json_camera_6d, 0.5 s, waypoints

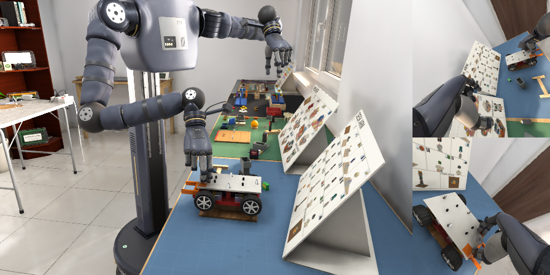R -6 104 798, 0 94 33, 16 32 -93, 36, tips 16 21 124, 24 72 125, 6 72 125, -10 41 64, -22 40 57. L 241 -232 1003, 1 94 33, -25 -32 92, 46, tips 15 -5 124, 15 -88 125, 6 -44 74, -10 -40 66, -22 -39 60. Base. Camera 1216, 0 -94 -33
{"right": {"position": [-0.006, 0.104, 0.798], "rotation": [0.987, -0.056, 0.153, 0.163, 0.325, -0.932], "gripper": 0.036, "thumb": [0.016, 0.021, 0.124], "index": [0.024, 0.072, 0.125], "middle": [0.006, 0.072, 0.125], "ring": [-0.010, 0.041, 0.064], "little": [-0.022, 0.040, 0.057]}, "left": {"position": [0.241, -0.232, 1.003], "rotation": [-0.969, 0.089, -0.230, -0.247, -0.317, 0.916], "gripper": 0.046, "thumb": [0.015, -0.005, 0.124], "index": [0.015, -0.088, 0.125], "middle": [0.006, -0.044, 0.074], "ring": [-0.010, -0.040, 0.066], "little": [-0.022, -0.039, 0.060]}, "base": [0.000, 0.000, 0.000]}

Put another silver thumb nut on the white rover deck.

{"right": {"position": [-0.006, 0.083, 0.791], "rotation": [0.987, -0.057, 0.153, 0.163, 0.325, -0.932], "gripper": 0.036, "thumb": [0.016, 0.021, 0.124], "index": [0.024, 0.072, 0.125], "middle": [0.006, 0.073, 0.125], "ring": [-0.010, 0.040, 0.066], "little": [-0.021, 0.040, 0.058]}, "left": {"position": [0.241, -0.232, 1.003], "rotation": [-0.969, 0.089, -0.230, -0.247, -0.317, 0.916], "gripper": 0.046, "thumb": [0.015, -0.004, 0.124], "index": [0.015, -0.088, 0.125], "middle": [0.006, -0.044, 0.073], "ring": [-0.010, -0.040, 0.066], "little": [-0.022, -0.039, 0.060]}, "base": [0.000, 0.000, 0.000]}
